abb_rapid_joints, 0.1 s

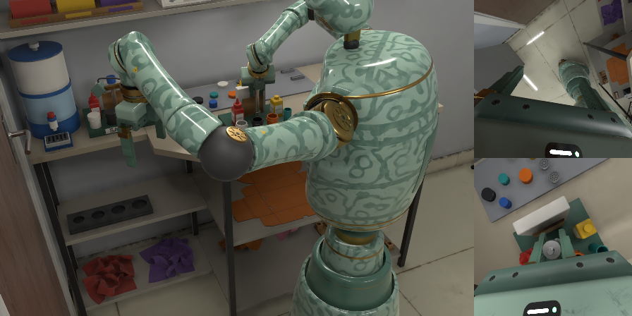R joints 112 48 -115 127 112 -120 -1, 431 -285 130, 23 -45 -86, -87 -50 2, 24. L joints 144 70 -113 101 162 -138 84, 413 410 324, 0 0 -100, 0 -100 0, 110. Torso joints 325. Base. Camera -135 1150 889, 34 -76 -56, -92 -39 -3
T_ROB_R: MoveAbsJ [112.4,47.7,-114.5,126.9,111.6,-119.6,-0.6], vmax, fine, tool0;
T_ROB_R: g_MoveTo 24.0;
T_ROB_L: MoveAbsJ [144.2,69.9,-112.8,100.8,162.2,-138.4,83.8], vmax, fine, tool0;
T_ROB_L: g_MoveTo 110.0;
Set_torso [325.5];
Set_base [0.0,0.0,0.0];

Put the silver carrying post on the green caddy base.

T_ROB_R: MoveAbsJ [111.5,47.6,-114.6,126.6,110.4,-119.2,-0.7], vmax, fine, tool0;
T_ROB_R: g_MoveTo 0.0;
